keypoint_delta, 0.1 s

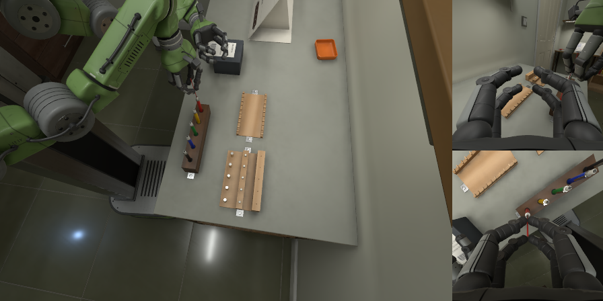R -138 535 433, 10 99 -9, -66 0 -75, 0, tips 19 -7 147, 18 8 147, -18 8 146, -18 -8 146. L -52 527 551, 44 0 -90, -90 0 -44, 18, tips 18 17 147, 18 -17 147, -18 -17 147, -18 17 146. Base. Camera 716, -4 93 37, 100 5 0

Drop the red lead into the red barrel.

R500516500500500500500501500t500501499i500498499m500500500r500500500 L500500500504500502496500498t500500500i500500500m500500500r500500500 B500500500
